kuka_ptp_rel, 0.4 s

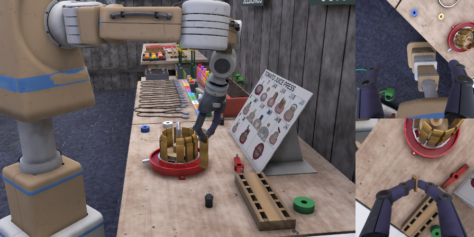R joints 92 83 -100 113 -70 10 127, 297 -416 176, 6 30 -95, 99 -13 2, 0, tips 0 -7 146, 0 10 147. L joints 142 -1 -125 81 -65 56 -102, 396 104 422, 0 0 -100, 0 -100 0, 126, tips 0 75 146, 0 -74 147. Torso joints 589. Base. Camera -453 -960 533, 72 62 -31, 65 -76 -2

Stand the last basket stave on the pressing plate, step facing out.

R: PTP_REL {A1 1.68, A2 -14.23, A3 -2.10, A4 9.04, A5 2.77, A6 -3.35, A7 9.67}
R: GRIP(0.0)
L: PTP_REL {A1 0.39, A2 -0.23, A3 -0.15, A4 -0.35, A5 -0.14, A6 0.55, A7 -0.27}
SET_torso({t1 -2.6})
